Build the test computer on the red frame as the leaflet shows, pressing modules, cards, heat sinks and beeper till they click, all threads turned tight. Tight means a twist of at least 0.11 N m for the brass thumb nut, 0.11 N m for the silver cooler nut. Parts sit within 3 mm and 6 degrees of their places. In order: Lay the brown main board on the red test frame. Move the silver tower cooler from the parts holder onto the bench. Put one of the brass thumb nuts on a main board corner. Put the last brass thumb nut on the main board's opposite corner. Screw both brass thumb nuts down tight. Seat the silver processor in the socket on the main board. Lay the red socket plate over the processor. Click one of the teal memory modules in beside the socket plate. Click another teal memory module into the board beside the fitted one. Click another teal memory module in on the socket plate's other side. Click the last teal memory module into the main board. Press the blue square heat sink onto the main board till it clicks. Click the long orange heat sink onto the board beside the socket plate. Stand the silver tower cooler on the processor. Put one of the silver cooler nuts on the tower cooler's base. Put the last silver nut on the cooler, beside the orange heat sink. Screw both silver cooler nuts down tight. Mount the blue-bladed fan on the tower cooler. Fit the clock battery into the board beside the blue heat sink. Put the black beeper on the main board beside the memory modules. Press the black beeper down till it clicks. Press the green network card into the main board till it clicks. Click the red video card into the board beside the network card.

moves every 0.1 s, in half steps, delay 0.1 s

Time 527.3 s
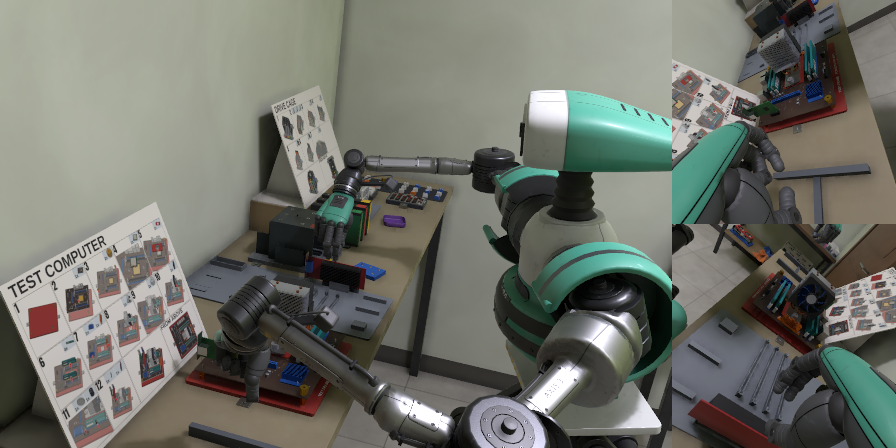C521 R520665633497600495467494406028t515526625i524568625m506568626r490540566l478539559e606608644 L484654469500600499515499401008t517469606i518436608m506456574r490460566l478461560e555623406

R509518506501500497500
hold
hold
hold
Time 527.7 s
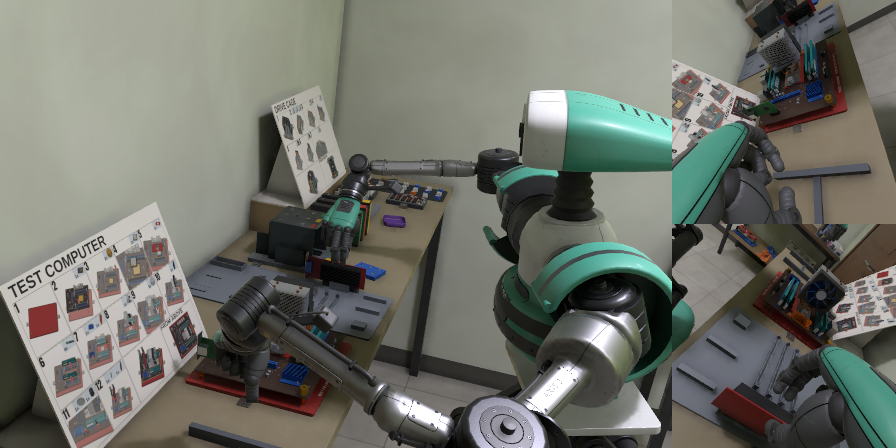C521 R521667634498600495467495406028t515526625i524568625m506568626r490540566l478539559e606609644 L483654469500600499515499401008t517469606i518436608m506456574r490460566l478461560e555623406

R498512497
R497526495502498499500
R498528497
R499522498
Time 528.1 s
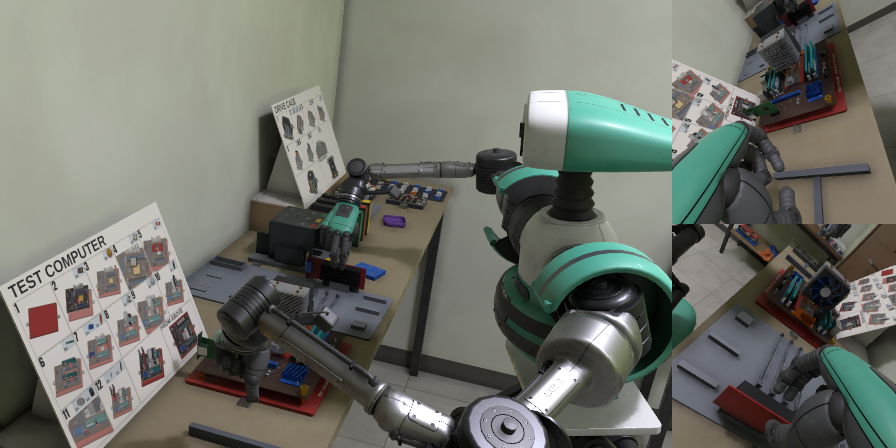C521 R520672633499600496468496405028t515526625i524568625m506568626r490540566l478539559e605609643 L483654469500600499515499401008t517469606i518436608m506456574r490460566l478461560e555623406

R500516500
R500512500
hold
hold
